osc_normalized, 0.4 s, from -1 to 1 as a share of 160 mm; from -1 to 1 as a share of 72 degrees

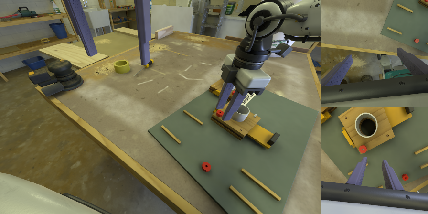R 501 -72 993, 0 0 -100, -93 -37 0, 43. L 384 215 1190, 0 0 -100, 0 -100 0, 128. Base. Camera 148 27 1299, 68 24 -69, 33 -94 0

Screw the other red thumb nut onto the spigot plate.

[-0.226, 0.032, 0.000, -0.001, 0.001, 0.559, 0.33, 0.000, 0.000, 0.000, 0.000, 0.000, 0.000, -1.00, 0.000, 0.000, 0.000]
